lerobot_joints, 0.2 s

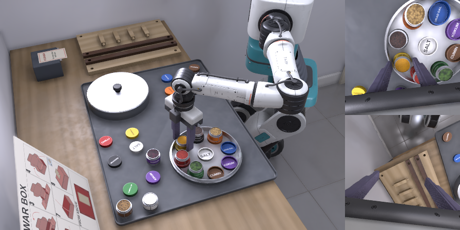R joints 124 17 -107 68 -58 97 -132, 514 -107 253, 0 0 -100, 0 100 0, 128. L joints 87 105 -87 108 91 -89 58, 288 550 40, 0 0 -100, -82 57 0, 58. Torso joints 273. Base. Camera 100 1378 983, 19 -69 -69, -97 -25 -1
{"right_j1.pos": 124.2, "right_j2.pos": 17.3, "right_j3.pos": -106.7, "right_j4.pos": 67.9, "right_j5.pos": -58.0, "right_j6.pos": 97.4, "right_j7.pos": -132.2, "right_grip.pos": 100, "left_j1.pos": 87.0, "left_j2.pos": 105.4, "left_j3.pos": -87.4, "left_j4.pos": 108.3, "left_j5.pos": 90.7, "left_j6.pos": -89.4, "left_j7.pos": 57.9, "left_grip.pos": 45, "t1.pos": 272.9, "forward.pos": 0.0, "left.pos": 0.0, "turn_left.pos": 0.0}

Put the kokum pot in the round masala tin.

{"right_j1.pos": 124.2, "right_j2.pos": 17.3, "right_j3.pos": -106.7, "right_j4.pos": 67.9, "right_j5.pos": -58.0, "right_j6.pos": 97.4, "right_j7.pos": -132.1, "right_grip.pos": 100, "left_j1.pos": 87.3, "left_j2.pos": 105.4, "left_j3.pos": -86.1, "left_j4.pos": 108.3, "left_j5.pos": 91.1, "left_j6.pos": -91.0, "left_j7.pos": 57.9, "left_grip.pos": 45, "t1.pos": 273.0, "forward.pos": -0.1, "left.pos": 0.0, "turn_left.pos": 0.0}
